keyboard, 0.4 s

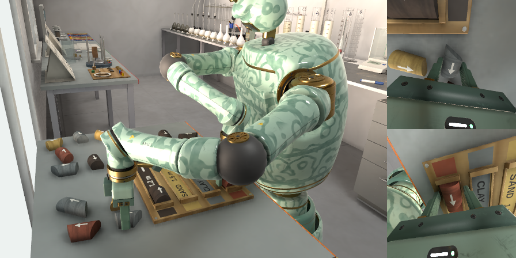R 118 494 798, 0 100 -1, -92 -1 -40, 56. L -157 507 628, 0 100 -1, 19 -1 -98, 41. Base. Camera 526, 1 39 92, 100 -2 0

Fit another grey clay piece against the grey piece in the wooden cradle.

R> r10 L> r10 x8
